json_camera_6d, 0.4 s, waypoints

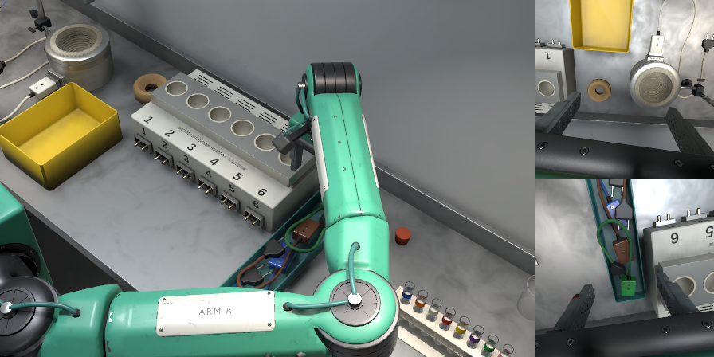R 85 -4 1183, -5 64 77, -77 -51 38, 80. L -383 -377 1331, -2 67 75, -70 -54 47, 110. Camera 1869, 2 -67 -75
{"right": {"position": [0.085, -0.004, 1.183], "rotation": [-0.632, 0.575, -0.520, -0.774, -0.507, 0.379], "gripper": 0.080}, "left": {"position": [-0.383, -0.377, 1.331], "rotation": [-0.713, 0.514, -0.477, -0.701, -0.541, 0.466], "gripper": 0.110}}

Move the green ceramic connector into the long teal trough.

{"right": {"position": [0.068, 0.002, 1.156], "rotation": [-0.631, 0.570, -0.526, -0.776, -0.479, 0.411], "gripper": 0.080}, "left": {"position": [-0.382, -0.377, 1.331], "rotation": [-0.713, 0.513, -0.477, -0.701, -0.540, 0.466], "gripper": 0.110}}
